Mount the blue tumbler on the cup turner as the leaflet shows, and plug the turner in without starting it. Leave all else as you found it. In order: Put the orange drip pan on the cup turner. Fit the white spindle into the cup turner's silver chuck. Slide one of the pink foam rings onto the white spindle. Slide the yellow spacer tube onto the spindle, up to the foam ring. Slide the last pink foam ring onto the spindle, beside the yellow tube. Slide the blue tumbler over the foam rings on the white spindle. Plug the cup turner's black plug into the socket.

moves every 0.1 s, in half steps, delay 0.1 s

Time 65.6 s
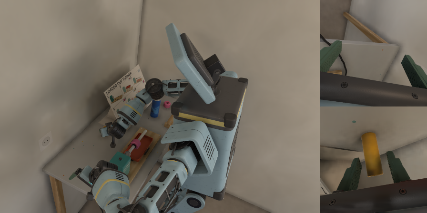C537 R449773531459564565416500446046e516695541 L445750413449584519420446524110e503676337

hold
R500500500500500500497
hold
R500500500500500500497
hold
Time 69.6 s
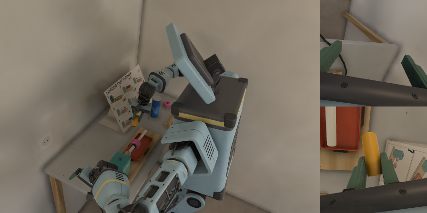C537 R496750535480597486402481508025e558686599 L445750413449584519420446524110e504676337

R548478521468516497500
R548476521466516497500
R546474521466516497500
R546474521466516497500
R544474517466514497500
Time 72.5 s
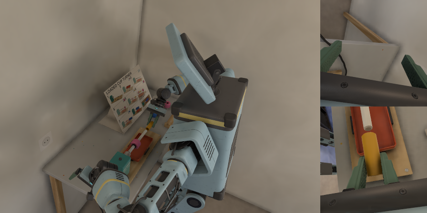C537 R517762537474576440409500541025e593692607 L445750413449584519420446524110e503676337

R492500488
R492498484
R494498486
R494500486
R494500484
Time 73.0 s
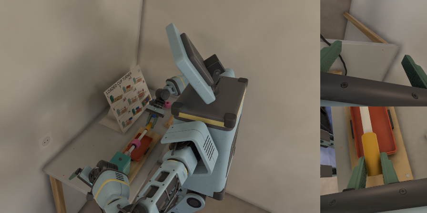C537 R515762533473576440409500541025e590693606 L445750413449584519420446524110e503676337

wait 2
R500500500
hold
R498500496
R490500476
R479498452e456512491
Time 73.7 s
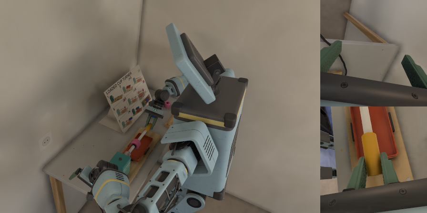C537 R514762532473576440409500541025e588694606 L445750413449584519420446524110e503676337

R475498443e446514487
R475498441
R477500442
R477498444
R479498454
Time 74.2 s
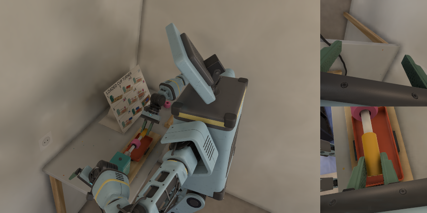C537 R507762516474576440409500541025e572700601 L445750413449584519420446524110e503676337

R485500466
R490500476
R492500480
hold
R498500496
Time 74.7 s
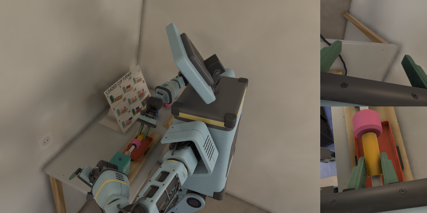C537 R504762508474576440409500541025e567703598 L445750413449584519420446524110e503676337

hold
hold
R500498498500500500535
hold
hold
hold
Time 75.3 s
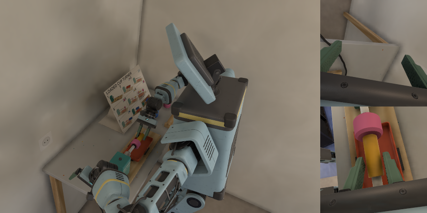C537 R504761507474576440409500541041e566703598 L445750413449584519420446524110e503676337

hold
hold
hold
hold
R502480508500500500508
R506458518
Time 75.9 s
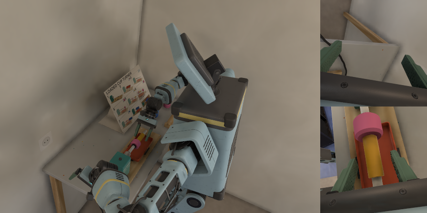C537 R504761508474576440409501541060e567703598 L445750413449584519420446524110e503676337

R513436534506498500500
R517426550512496500500
R519426566522494498500e525430527
R522434578530492495500
R524444588534490495500
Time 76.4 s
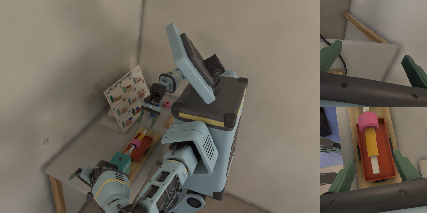C537 R509741523477584452407496537068e574686605 L445750413449584519420446524110e504676337

R528456593536488495500
R532468599536490495500
R534478603536490495500
R534488605536490495500
R536496607536490493500
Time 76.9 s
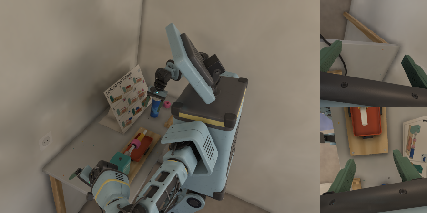C537 R517733547483596477404490527068e584678608 L445750413449584519420446524110e503676337

R538502607536490493500e554482505
R540504607534490495500e556484501
R540508607536490495500
R540514605536490495500
R540514603536490495500
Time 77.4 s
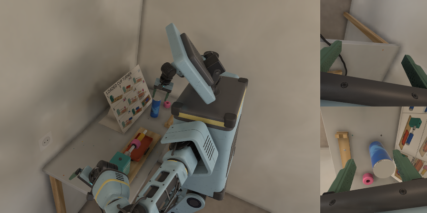C537 R528734576489599507402488514068e599674609 L445750413449584519420446524110e503676337

R542516603536490495500
R540516601536490495500
R540518603536492495500
R540520601534492497500
R542522599534490497500
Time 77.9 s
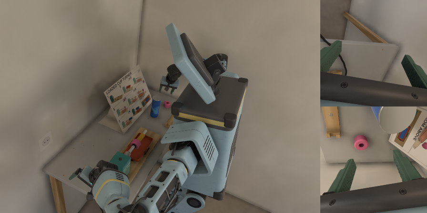C537 R539739604491592538401490502068e614674607 L445750413449584519420446524110e504676337

R542528595536490495500
R542534587536490495500
R533550551536490495500
R520564508534490497500
R503574472532490497500
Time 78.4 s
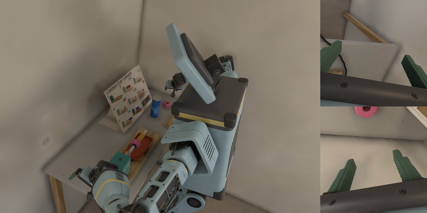C537 R550751623490573567401497489068e622676604 L445750413449584519420446524110e504676337

R493572458528492497500e420542518
R493546468516496500500
R496514490
hold
hold
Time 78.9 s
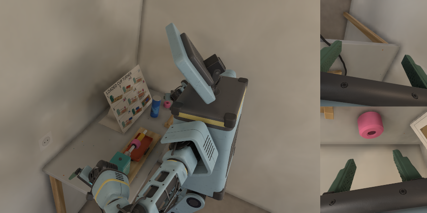C537 R549761617488564576401500485068e611682607 L445750413449584519420446524110e503676337

hold
hold
hold
R498500500
hold
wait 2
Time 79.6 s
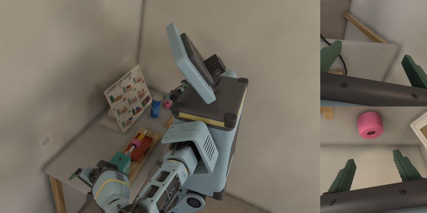C537 R549761617488564576401500485068e611682607 L445750413449584519420446524110e504676337

R494532514
R489566528
R489576528
R492566520
R496552510
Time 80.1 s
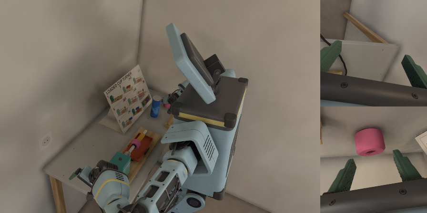C537 R547775623488564576401500485068e603688607 L445750413449584519420446524110e503676337

R500538502
R500522500
hold
hold
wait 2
R500500500500500498497
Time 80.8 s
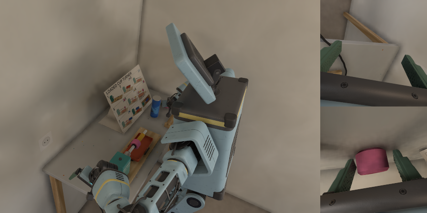C537 R547781623488564576401500485068e601691607 L445750413449584519420446524110e504676337

hold
R500500500500500500500
R500498500500500500497
hold
R500500500500500500497
